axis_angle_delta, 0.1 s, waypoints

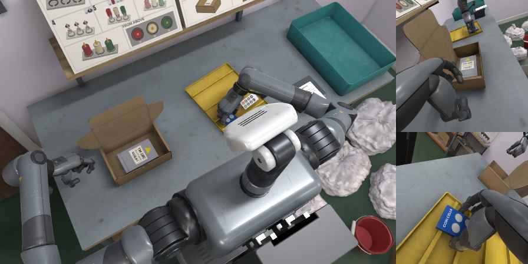R 428 -236 23, 0 2 -100, -18 98 2, 36, tips 17 10 124, 27 80 125, 6 43 75, -13 40 66. L 420 371 150, -23 -11 -97, -40 92 -1, 16, tips 17 -23 107, 26 -69 109, 6 -44 74, -13 -40 67. Base. Camera -56 227 1189, 37 -24 -90, -50 -87 3

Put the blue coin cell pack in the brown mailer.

right position: 0.0 0.0 0.0; gripper: 3.1; thumb: 0.0 0.4 0.0; index: 0.0 -0.4 0.0; middle: 0.0 0.1 0.1; ring: 0.0 0.0 0.0
left position: 0.0 -0.1 0.0; gripper: 1.6; thumb: 0.0 0.0 0.0; index: -0.1 0.1 -0.1; middle: 0.0 0.1 0.0; ring: 0.0 0.0 0.0
base: 0.0 0.0 0.0
